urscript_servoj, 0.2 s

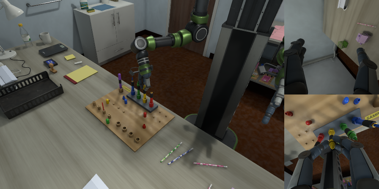R joints 31 -7 99 40 -95 89, 399 -334 145, -1 0 -100, -46 -89 1, 8, tips 0 -14 146, 12 11 147, -12 12 147. L joints 0 -3 132 0 -110 0, 545 222 406, 86 0 -51, -51 0 -86, 126, tips 0 75 145, 12 -74 147, -12 -74 147. Torso joints 777. Base. Camera 1047 142 775, -60 -46 -65, -60 80 -1
servoj([0.5473, -0.1203, 1.7347, 0.6911, -1.6503, 1.5492]) # right
rq_move(238) # right
set_thumb([0.000, -0.014, 0.146]) # right
set_index([0.012, 0.011, 0.147]) # right
set_middle([-0.012, 0.012, 0.147]) # right
servoj([0.0047, -0.0491, 2.3091, 0.0012, -1.9234, -0.0026]) # left
rq_move(0) # left
set_thumb([0.000, 0.075, 0.145]) # left
set_index([0.012, -0.074, 0.147]) # left
set_middle([-0.012, -0.074, 0.147]) # left
set_torso([0.777])
set_base([0.000, 0.000, 0.0000])

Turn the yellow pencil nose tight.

servoj([0.5045, -0.2370, 1.8392, 0.5762, -1.2054, 2.1098]) # right
rq_move(255) # right
set_thumb([0.000, -0.010, 0.143]) # right
set_index([0.012, 0.007, 0.145]) # right
set_middle([-0.012, 0.008, 0.145]) # right
servoj([0.0047, -0.0473, 2.3064, 0.0015, -1.9232, -0.0024]) # left
